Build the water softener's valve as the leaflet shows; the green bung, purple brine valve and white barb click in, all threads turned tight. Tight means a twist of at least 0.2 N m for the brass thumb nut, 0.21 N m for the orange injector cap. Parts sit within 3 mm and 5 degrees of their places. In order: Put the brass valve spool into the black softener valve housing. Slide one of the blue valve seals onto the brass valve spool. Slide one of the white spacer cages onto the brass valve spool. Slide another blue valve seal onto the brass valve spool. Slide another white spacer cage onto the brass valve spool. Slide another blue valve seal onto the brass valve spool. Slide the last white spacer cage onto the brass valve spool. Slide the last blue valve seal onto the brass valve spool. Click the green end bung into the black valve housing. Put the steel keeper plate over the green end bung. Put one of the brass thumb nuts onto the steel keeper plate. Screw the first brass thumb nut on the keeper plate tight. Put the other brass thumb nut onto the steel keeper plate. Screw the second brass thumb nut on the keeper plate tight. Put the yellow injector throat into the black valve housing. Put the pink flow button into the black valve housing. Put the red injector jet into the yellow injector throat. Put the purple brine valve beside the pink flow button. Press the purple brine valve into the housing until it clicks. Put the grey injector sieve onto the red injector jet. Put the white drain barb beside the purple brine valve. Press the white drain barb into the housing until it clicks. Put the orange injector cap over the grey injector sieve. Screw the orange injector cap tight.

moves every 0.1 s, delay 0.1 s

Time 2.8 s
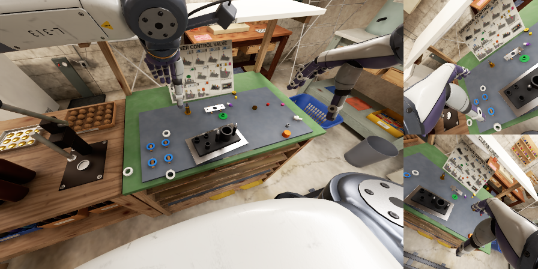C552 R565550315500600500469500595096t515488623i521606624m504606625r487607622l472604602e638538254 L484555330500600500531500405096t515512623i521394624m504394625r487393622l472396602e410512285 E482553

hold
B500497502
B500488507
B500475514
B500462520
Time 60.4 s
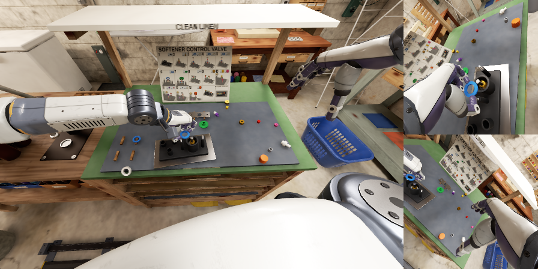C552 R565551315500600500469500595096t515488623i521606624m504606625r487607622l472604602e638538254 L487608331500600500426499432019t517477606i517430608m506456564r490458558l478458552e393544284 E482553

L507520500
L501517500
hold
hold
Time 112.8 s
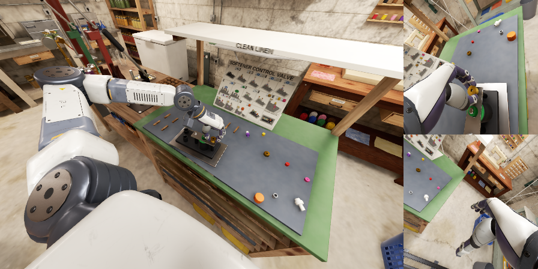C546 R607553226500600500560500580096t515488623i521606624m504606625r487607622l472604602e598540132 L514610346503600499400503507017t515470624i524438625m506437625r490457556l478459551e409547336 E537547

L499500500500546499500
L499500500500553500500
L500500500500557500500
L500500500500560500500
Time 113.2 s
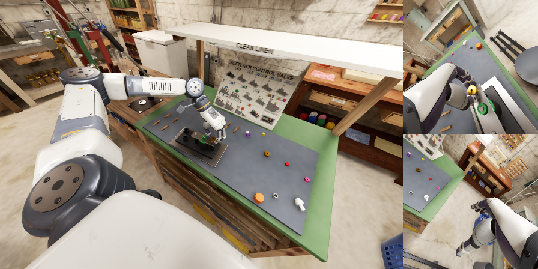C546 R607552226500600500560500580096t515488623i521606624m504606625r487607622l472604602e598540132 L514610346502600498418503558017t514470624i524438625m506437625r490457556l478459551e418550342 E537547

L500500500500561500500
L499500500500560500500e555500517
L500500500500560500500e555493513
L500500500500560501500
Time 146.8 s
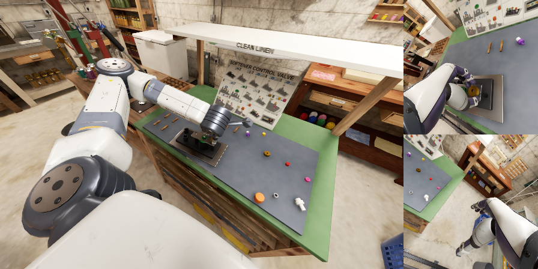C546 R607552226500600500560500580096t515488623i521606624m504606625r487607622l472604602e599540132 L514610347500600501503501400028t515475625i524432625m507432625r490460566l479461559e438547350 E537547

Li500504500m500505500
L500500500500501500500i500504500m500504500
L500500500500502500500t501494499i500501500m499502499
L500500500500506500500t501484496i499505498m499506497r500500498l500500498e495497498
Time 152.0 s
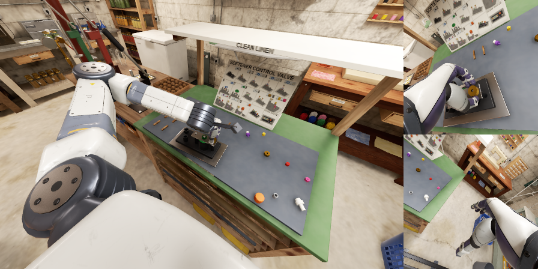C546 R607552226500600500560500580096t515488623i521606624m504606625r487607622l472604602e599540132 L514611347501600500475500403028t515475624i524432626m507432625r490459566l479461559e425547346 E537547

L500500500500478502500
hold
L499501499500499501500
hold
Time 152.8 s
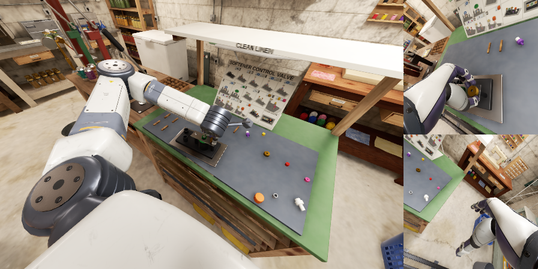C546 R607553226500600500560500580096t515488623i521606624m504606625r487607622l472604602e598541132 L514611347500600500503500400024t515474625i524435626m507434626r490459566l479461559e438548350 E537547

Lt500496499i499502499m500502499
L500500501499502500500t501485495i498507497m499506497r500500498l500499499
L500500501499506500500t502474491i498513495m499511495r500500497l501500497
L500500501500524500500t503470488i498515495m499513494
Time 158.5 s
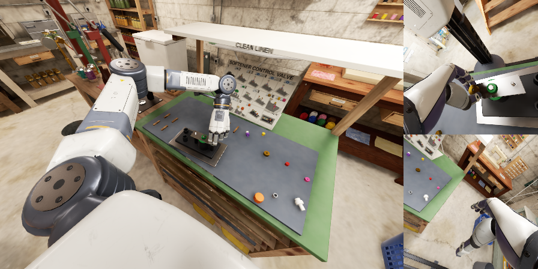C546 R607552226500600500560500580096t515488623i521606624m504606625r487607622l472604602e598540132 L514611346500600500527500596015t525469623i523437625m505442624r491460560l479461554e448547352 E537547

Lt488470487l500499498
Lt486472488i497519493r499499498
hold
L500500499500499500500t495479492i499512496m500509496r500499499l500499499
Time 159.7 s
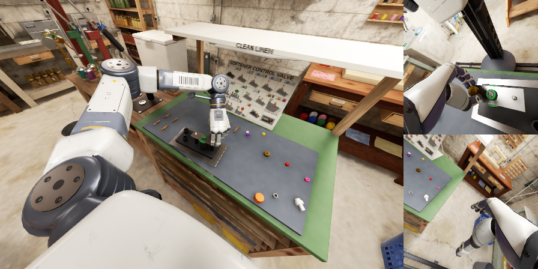C546 R607552226500600500560500580096t515488623i521606624m504606625r487607622l472604602e598540132 L514611346499600500492500600025t523474624i523433625m505434624r491459557l478460552e438548350 E537547

L500499500500471500500t494501500i501499500m501498501l500501503
L500500500t495501500
Lr500500502l500500502
Lr500500502l501501502
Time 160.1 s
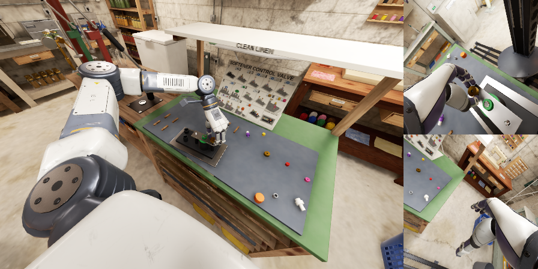C546 R607552226500600500560500580096t515488623i521606624m504606625r487607622l472604602e599540132 L514611346500600500445500584027t517475624i523432625m506432625r490460563l478461556e428547347 E537547

Lr500500502l501500502
Lt499496500i500505500m500505500r500499502l500500502
hold
Li500505500m500505500
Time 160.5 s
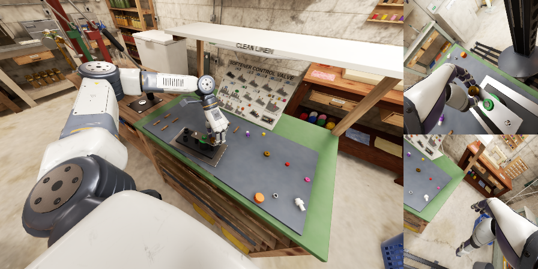C546 R607552226500600500560500580096t515488623i521606624m504606625r487607622l472604602e598540132 L514611346500600500446500584026t515474624i524433625m506433625r490460565l479461558e428548347 E537547

L501500500500501500500i500501500m500501500
L501500500500502500500t501487496i499505498m500505497r500500499l501499499
L501500500500502500500t503474491i498511496m500511495r500500497l501500497
L500500500500512500500t504466486i498515494m499515493l501500497
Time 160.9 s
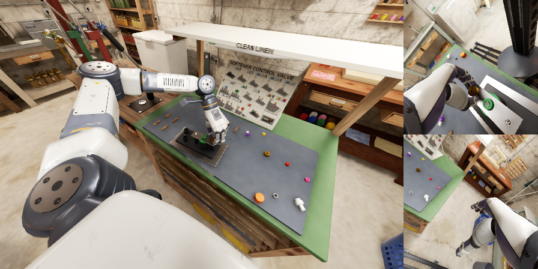C546 R607552226500600500560500580096t515488623i521606624m504606625r487607622l472604602e599540132 L514611346500600500447500585020t515472624i524437625m506437625r490460566l479461559e429548347 E537547

L500499499500529500500t503468487r500500497l500500497
L500499499500543500500t502468487i497517494m499515494r500500497l500500498e536498511
L500499499500549500500l500499498
L499499499500551500500t497468486m501512494r500500497l501499498e543496509
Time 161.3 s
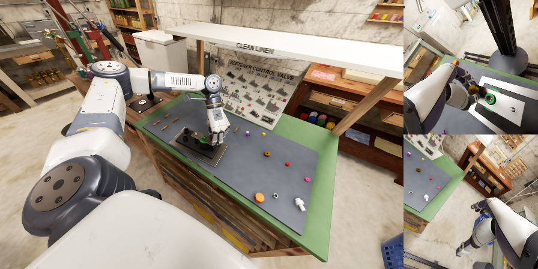C546 R607552226500600500560500580096t515488623i521606624m504606625r487607622l472604602e598540132 L514611346500600500476500597016t520470624i524438625m504440624r490460562l479461555e436548349 E537547

L498500499500551500500t496469486i498519493l501499498
L498499499500540501500t493470487m501510495r500499497l500499498
L498499500500522501500t489471487
Lt486473488m501508496l500499498
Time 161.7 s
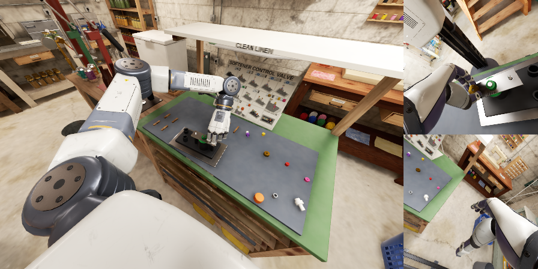C546 R607553226500600500560500580096t515488623i521606624m504606625r487607622l472604602e598540132 L514611346500600500539500592012t527467623i524437625m505443623r490459559l479459553e450547352 E537547

Lt483475489i497518493m501507496r499499498l500499499
Lt482476490i497517494m501506497
Lt489482494i498512496m501504498r500499499
Lt495494498i499504499m501502499r500500501
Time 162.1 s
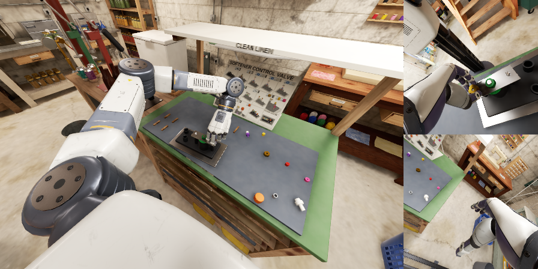C546 R607552226500600500560500580096t515488623i521606624m504606625r487607622l472604602e598540132 L515611346500600499545500589012t527467623i525437625m504443624r490458556l478458551e452547353 E537547

Lt500501500i500499500m500499500r501501501
Lt500503500i500497500m500497500
Lt499504500i500495500m500495500
Lt493507501i499494500m501489501r500501503l500501501
Lt490506501i499497500m501489501r499501506l501503503
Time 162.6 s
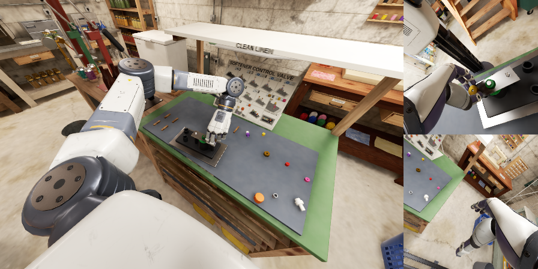C546 R607552226500600500560500580096t515488623i521606624m504606625r487607622l472604602e598540132 L514611346500600499545501589021t527471623i525432626m504439624r491459557l478458551e452547353 E537547

Lt490503501m502492501l501502506
L500500500500499500500m501498501r500501503l500501505
L500500500500494500500t497500500m501501500r500500502e496495499
L500499500500490500500t498500500r500500502l500500502
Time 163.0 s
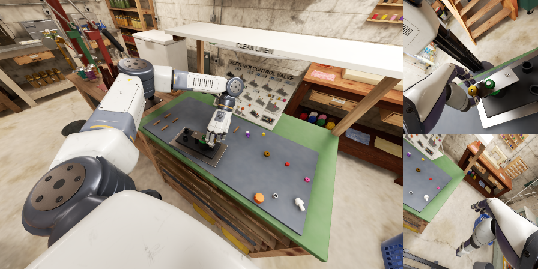C546 R607552226500600500560500580096t515488623i521606624m504606625r487607622l472604602e598540132 L514611346500600500544500590031t517476624i524430626m506430625r490460563l479461557e452547353 E537547

L500493500500491500500l500500502
L500486500500494500500r500500502
L500484500500492500500
L500487500500488500500
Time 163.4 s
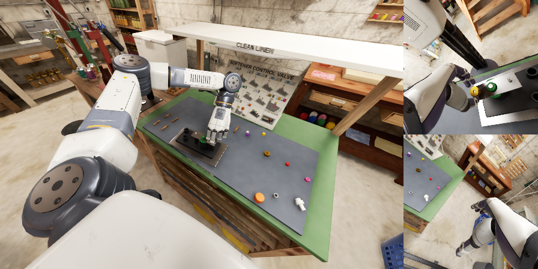C546 R607552226500600500560500580096t515488623i521606624m504606625r487607622l472604602e599540132 L514607346500600500534500594030t515476624i524430626m506431625r490460566l478461559e450545352 E537547

L500492500500483500500r500499500
L500495500500481500500
L500497500500483500500
L500498500500487500500
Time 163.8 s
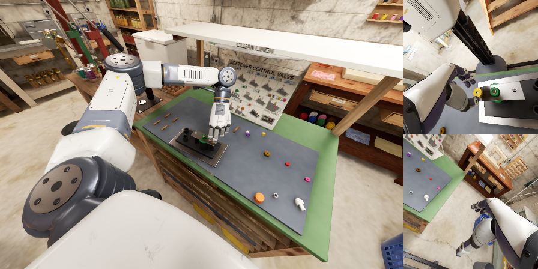C546 R607552226500600500560500580096t515488623i521606624m504606625r487607622l472604602e599540132 L514604346500600500512500599030t515476624i524430626m506431625r490460566l478461559e445544351 E537547

L500498500
hold
hold
hold
B500496504
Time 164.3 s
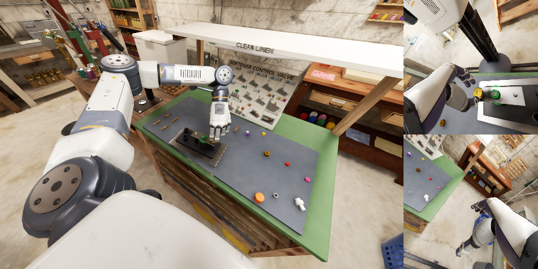C546 R607552226500600500560500580096t515488623i521606624m504606625r487607622l472604602e599540132 L514603346500600500503500600030t515476624i524430626m506431625r490460566l478461559e442545351 E537547

B500485515
B500469530
B499455544
B497446553
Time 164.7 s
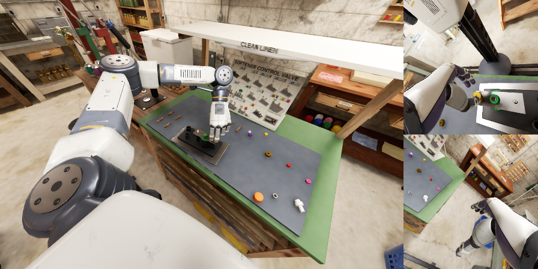C546 R607551226501600500560500580096t515488623i521606624m504606625r487607622l472604602e600540131 L515604346500600499504501600030t515476624i524430626m506431625r490460566l478461559e444545350 E537547

B495442556
B494446553
B493456544
B493469532
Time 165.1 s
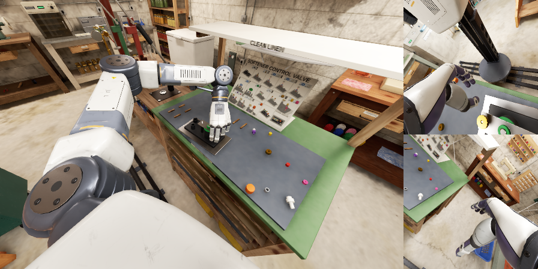C546 R607552226500600500560500580096t515488623i521606624m504606625r487607622l472604602e595540133 L514603347500600500504500600030t515476624i524430626m506431625r490460566l478461559e442545354 E537547

B496486515
hold
hold
hold
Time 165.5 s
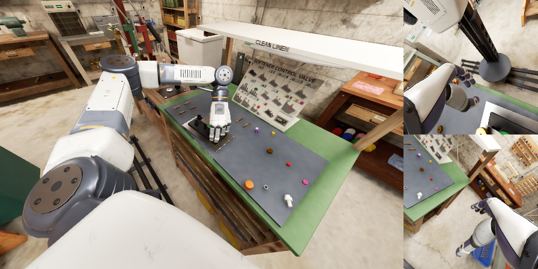C546 R607552227500600500560500580096t515488623i521606624m504606625r487607622l472604602e598540133 L514603347500600500504500600030t515476624i524430626m506431625r490460566l478461559e442545352 E537547

hold
hold
hold
hold
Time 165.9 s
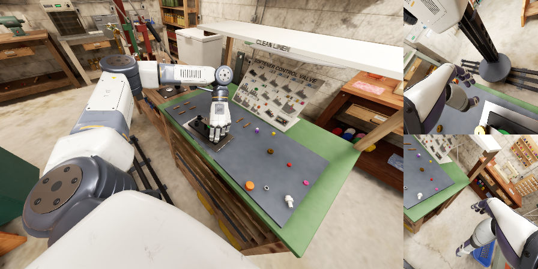C546 R607552226500600500560500580096t515488623i521606624m504606625r487607622l472604602e599540133 L514603346500600500504500600030t515476624i524430626m506431625r490460566l478461559e442545351 E537547

hold
L508502501500495500500t500502500i500498500m500498500
L519504500500489500500
L534507500500482500500
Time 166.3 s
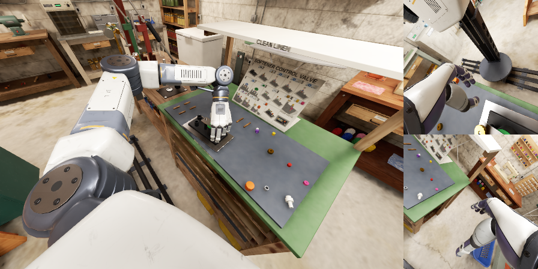C546 R607552226500600500560500580096t515488623i521606624m504606625r487607622l472604602e599540132 L516604346500600500500500600032t515477624i524430626m506430625r490460566l478461559e443545351 E537547

L544511500500476500500
L552514501500471500500e524502503
L555515501500468500500
L557516501501467500500
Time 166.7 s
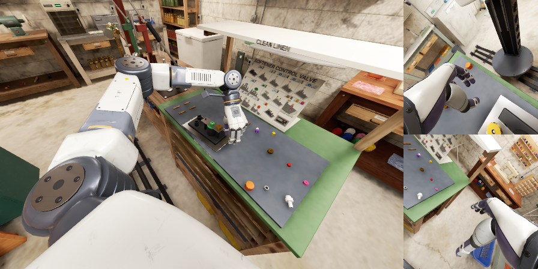C546 R607552226500600500560500580096t515488623i521606624m504606625r487607622l472604602e599540132 L533608347499600499467500594034t515478624i524428626m506429625r490460566l478461559e451546352 E537547

L558517501501467499500
L557519501501468499500e530503500
L557521501501467499500e534501499
L557522501501467499500e537499497
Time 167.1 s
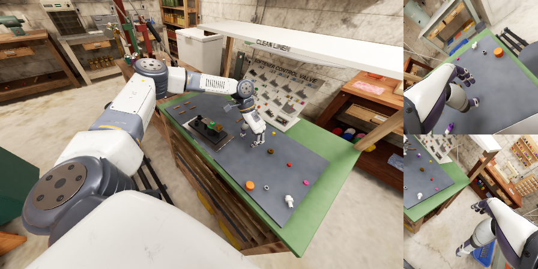C546 R607552226500600500560500580096t515488623i521606624m504606625r487607622l472604602e599540132 L556615347499600500430500571034t515478624i524428626m506429625r490460566l478461559e463548353 E537547

L557522501501467499500e539497494
Re501502501 L552521501501470499500e540496492
L545518501501474499500e537495491
L534514500501481499500e531494491
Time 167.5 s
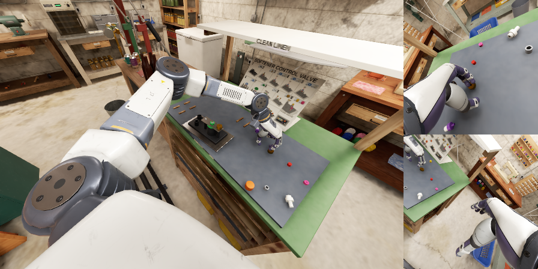C546 R607552226500600500560500580096t515488623i521606624m504606625r487607622l472604602e599540132 L577623347499600499407499536034t515478624i524428626m506429625r490460566l478461559e478547351 E537547

L522511500501487499500e524494492
L511506501501493499500
hold
hold
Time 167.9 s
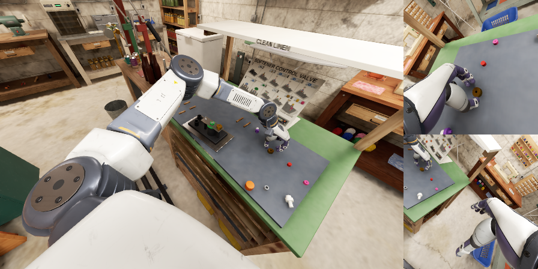C546 R607552226500600500560500580096t515488623i521606624m504606625r487607622l472604602e599540132 L585627348500600500402500520034t515478624i524428626m506429625r490460566l478461559e488545348 E537547

R499500500
hold
L501504500
L502510500
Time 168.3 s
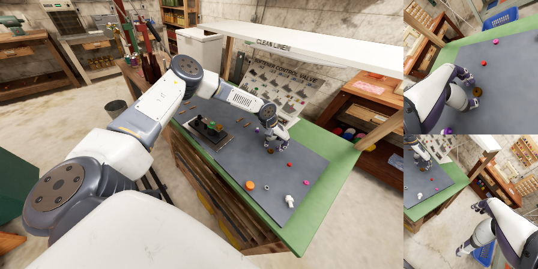C546 R607552226500600500560500580096t515488623i521606624m504606625r487607622l472604602e599540132 L585627348500600500402500521034t515478624i524428626m506429625r490460566l478461559e488545348 E537547

L502515500
L501515500
L500512500
hold
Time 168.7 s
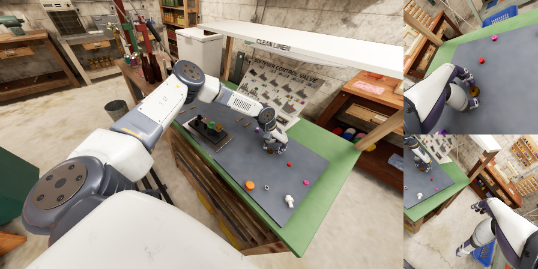C546 R607552226500600500560500580096t515488623i521606624m504606625r487607622l472604602e599540132 L586632347500600500402500521034t515478624i524428626m506429625r490460566l478461559e489548348 E537547

hold
hold
Lt500495500i500506500m500505500
hold
Lt500495500i500506500m500505500
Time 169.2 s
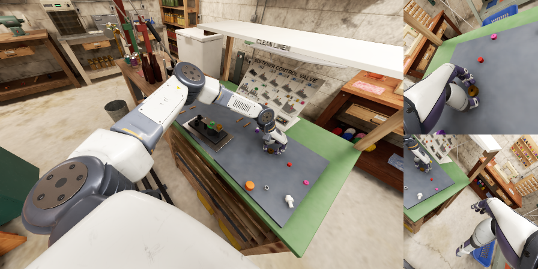C546 R607552226500600500560500580096t515488623i521606624m504606625r487607622l472604602e599540132 L586633348500600500402500521029t515476624i524431626m506431625r490460566l478461559e489549348 E537547

Lt500496500i500506500m500505500
Lt500496500i500506500m500505500
Lt500501500i500506500m500505500
Lt500499500i500502500m500501500
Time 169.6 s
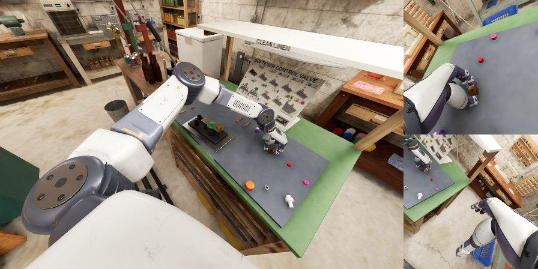C546 R607552226500600500560500580096t515488623i521606624m504606625r487607622l472604602e599540132 L586633348500600500402500521020t515472625i524437626m506437625r490460566l478461559e489549348 E537547

Lt501491497i499505498m500503498r500500499
Lt502481495i498507497m500505497r500500497l501500497
Lt502477493i498510496m499508496
L500499500t502480494r500500497
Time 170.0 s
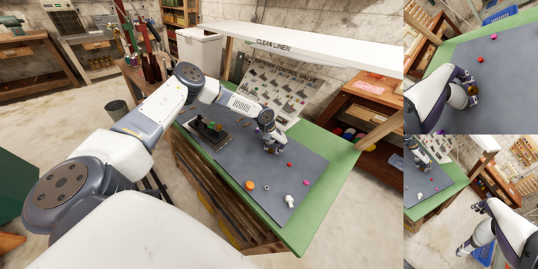C546 R607552226500600500560500580096t515488623i521606624m504606625r487607622l472604602e599540132 L586633348500600500402500521018t515471624i524438626m507438625r490460564l479461558e489549348 E537547

L500494500i498511496r500500497l501500498
L499487500500499500500l500500498
L493481503500495500500m500508497r500500497l500500498
L484479507500490500500r500500497l500500498
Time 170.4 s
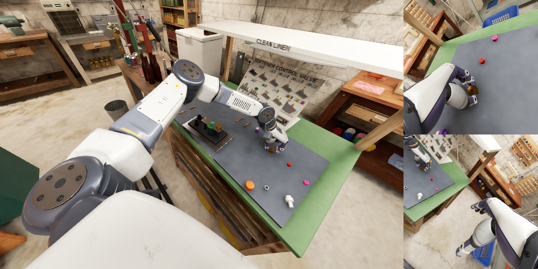C546 R607552226500600500560500580096t515488623i521606624m504606625r487607622l472604602e599540132 L586631348500600500402500520017t515470624i524438625m506438624r490460561l479460555e488548348 E537547

L472476513500482500500e476460502
L461474517500476500500t502480494r500499498l500499498e469454500
L455473520500472500500e465453497
L453474520499471500500e463460495
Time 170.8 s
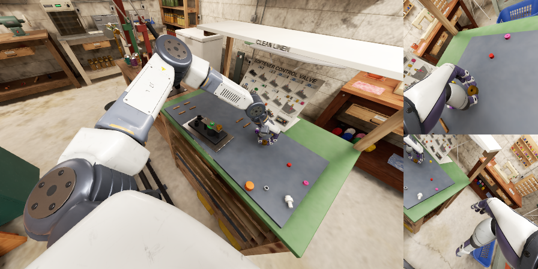C546 R607552226500600500560500580096t515488623i521606624m504606625r487607622l472604602e598540132 L576622352500600501400500498017t515471624i524438625m506438625r491460558l479460553e480534348 E537547

L452474521499469500500r499499499l500499499e453477499
L452474521500468501500e444496503
L451475522500468501500e440513505
L450475523500468500500r500499499e441521503
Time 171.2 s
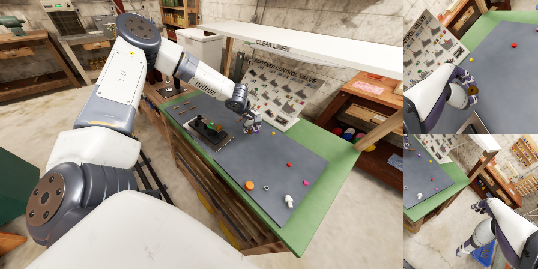C546 R607552226500600500560500580096t515488623i521606624m504606625r487607622l472604602e598540132 L555611361500600500411500454017t515470624i524438625m506438625r490458557l478459551e462524348 E537547

L449478524500467500500e446523500
L449480524500467501500e455515496
L449485523500468501500
L450491523500468501500
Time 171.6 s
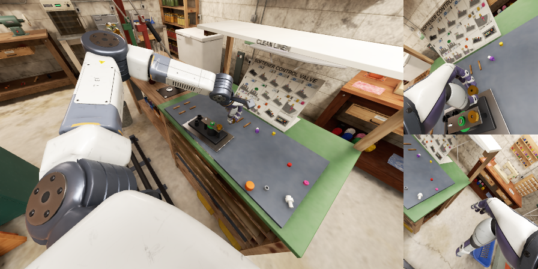C546 R607552226500600500560500580096t515488623i521606624m504606625r487607622l472604602e599540132 L535602370501600500439501421017t515470624i524438625m506438625r490458556l478459551e440531348 E537547

L450499522500468501500
L450505523499468501500
L456509520499472501500e482514496
L464510516499477502500
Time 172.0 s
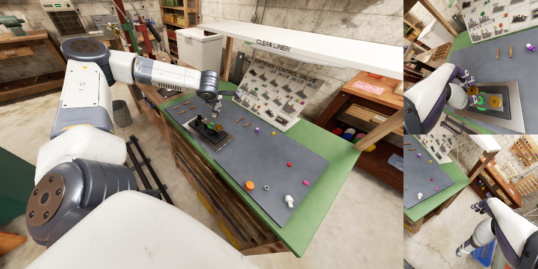C546 R607552226500600500560500580096t515488623i521606624m504606625r487607622l472604602e599540132 L515602379501600501477501403017t515470624i524438625m506438625r490458556l478459551e429534345 E537547

L475510511500484502500
L486510507500491501500
L494507503500496501500
hold
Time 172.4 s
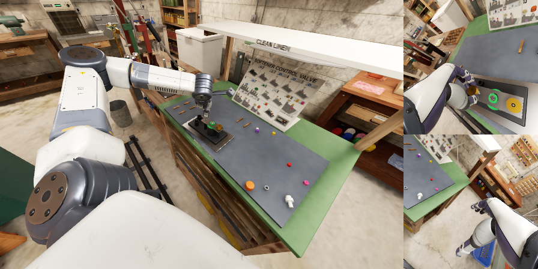C546 R607552226500600500560500580096t515488623i521606624m504606625r487607622l472604602e599540132 L507605383500600500496500400017t515470624i524438625m506438625r490458556l478459551e425538344 E537547

hold
L500504499
L500507498
L501510498501500500500
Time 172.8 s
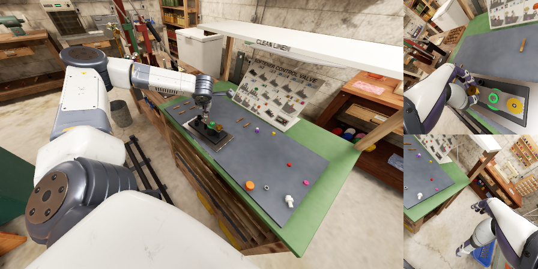C546 R607552226500600500560500580096t515488623i521606624m504606625r487607622l472604602e599540132 L506606383499600500497500400017t515470624i524438625m506438625r490458556l478459551e425538344 E537547

L501509499
L500507500
hold
hold
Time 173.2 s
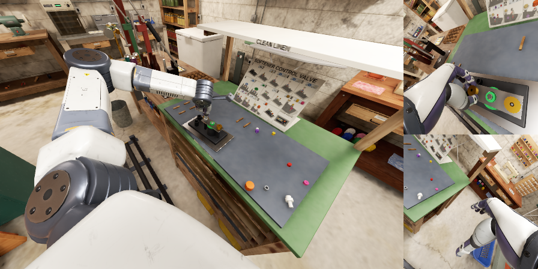C546 R607552226500600500560500580096t515488623i521606624m504606625r487607622l472604602e599540132 L507609382499600501497501400017t515470624i524438625m506438625r490458556l478459551e426539345 E537547

L500501500500509500500t503477492i498513496m500510496
L500501500500521500500t503474490i498515495m500511495
L499500500499536500500t503473489m500512495
L499501500499546500500e468508484
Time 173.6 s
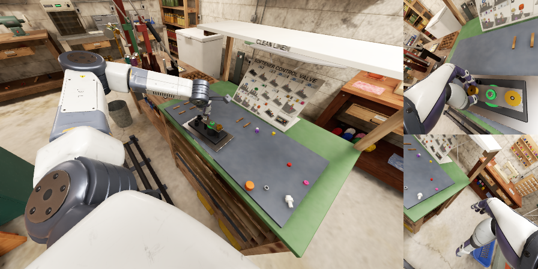C546 R607552226500600500560500580096t515488623i521606624m504606625r487607622l472604602e599540132 L507609383499600501479501402017t515470624i525438625m506438625r490458556l478459551e423540344 E537547

L500501500500547500500i496515494
L500501499500544499500
L500501499500539499500
L500501500500537499500
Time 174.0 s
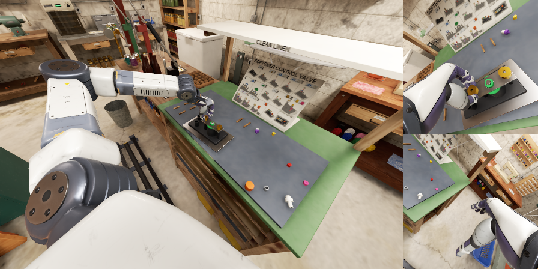C546 R607552226500600500560500580096t515488623i521606624m504606625r487607622l472604602e599540132 L507610383500600501427501432017t515469624i523438625m506438625r490458556l478459551e413544339 E537547

L499501500500537500500e500509501
L499501500500538500500e504513504
L499501500500539500500e508517507
L500500500500544500500e515521512
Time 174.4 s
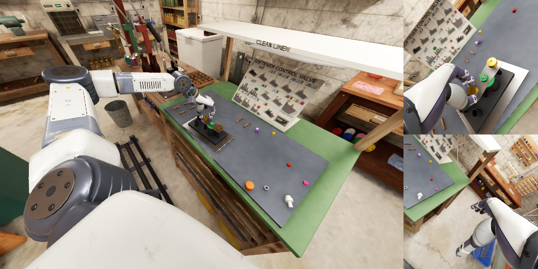C546 R607552226500600500560500580096t515488623i521606624m504606625r487607622l472604602e598540132 L507610383500600501405501469017t515469624i523438625m506438625r490458556l478459551e412547338 E537547

L500500500500549500500
L500501500499555500500
L500500500499557500500
L500500499500544500500
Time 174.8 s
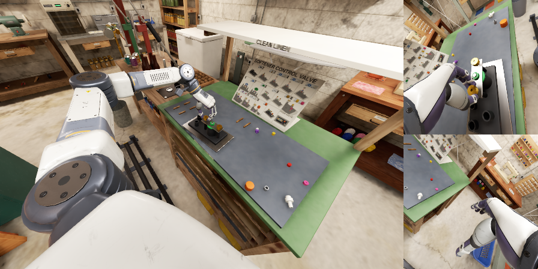C546 R607552226500600500560500580096t515488623i521606624m504606625r487607622l472604602e599540132 L507610383501600500409501542017t515469624i523438625m506438625r490458556l478459551e421553344 E537547

L500500499500523500500
L500500499500506500500
hold
hold
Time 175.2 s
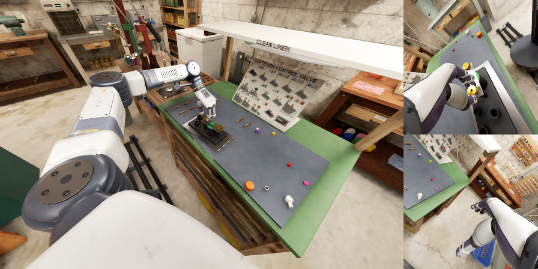C546 R607552226500600500560500580096t515488623i521606624m504606625r487607622l472604602e599540132 L507610382502600499426502567017t515470624i523438625m506438625r490458556l478459551e431555348 E537547

L501500499501495501500t502482494i499510497m500508497
L501499499501487502500t500496499i500502499m500502499
L501499499501471502500t500501500i500498500m500498500
L501499500500455501500t500503500i499496500m500496500e464495485
